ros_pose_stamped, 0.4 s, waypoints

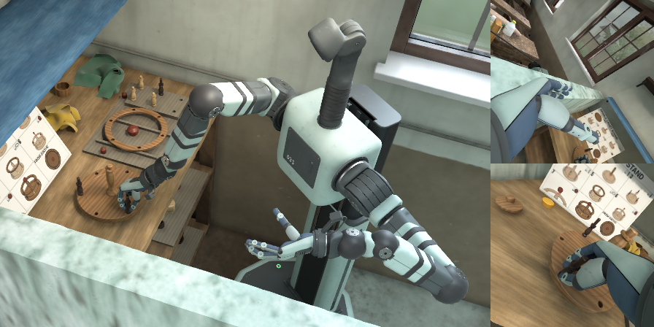R 526 -288 52, 22 14 -97, 57 -82 1, 9, tips 13 28 104, 20 48 105, 6 51 104, -8 36 47. L 420 217 445, 34 -93 11, -92 -31 25, 81, tips 13 10 103, 18 -89 104, 3 -89 105, -11 -90 102. Base. Camera 1026 869 1553, -44 -54 -72, -83 55 9
right_pose: {position: {x: 0.5257, y: -0.2884, z: 0.0520}, orientation: {x: -0.945, y: -0.299, z: -0.126, w: 0.035}}
right_gripper: {position: 0.0094}
right_thumb: {thumb_x: 0.0133, thumb_y: 0.0276, thumb_z: 0.1042}
right_index: {index_x: 0.0200, index_y: 0.0481, index_z: 0.1050}
right_middle: {middle_x: 0.0058, middle_y: 0.0512, middle_z: 0.1044}
right_ring: {ring_x: -0.0083, ring_y: 0.0362, ring_z: 0.0468}
left_pose: {position: {x: 0.4203, y: 0.2173, z: 0.4454}, orientation: {x: 0.592, y: -0.310, z: 0.550, w: 0.500}}
left_gripper: {position: 0.0806}
left_thumb: {thumb_x: 0.0126, thumb_y: 0.0103, thumb_z: 0.1033}
left_index: {index_x: 0.0177, index_y: -0.0890, index_z: 0.1043}
left_middle: {middle_x: 0.0034, middle_y: -0.0895, middle_z: 0.1053}
left_ring: {ring_x: -0.0106, ring_y: -0.0901, ring_z: 0.1021}
base: {forward: 0.0000, left: 0.0000, turn_left: 0.000}

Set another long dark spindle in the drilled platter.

right_pose: {position: {x: 0.5256, y: -0.2877, z: 0.0488}, orientation: {x: -0.946, y: -0.298, z: -0.124, w: 0.037}}
right_gripper: {position: 0.0118}
right_thumb: {thumb_x: 0.0133, thumb_y: 0.0265, thumb_z: 0.1043}
right_index: {index_x: 0.0200, index_y: 0.0491, index_z: 0.1050}
right_middle: {middle_x: 0.0055, middle_y: 0.0523, middle_z: 0.1044}
left_pose: {position: {x: 0.4212, y: 0.2171, z: 0.4453}, orientation: {x: 0.593, y: -0.311, z: 0.550, w: 0.499}}
base: {forward: -0.0001, left: -0.0001, turn_left: 0.000}
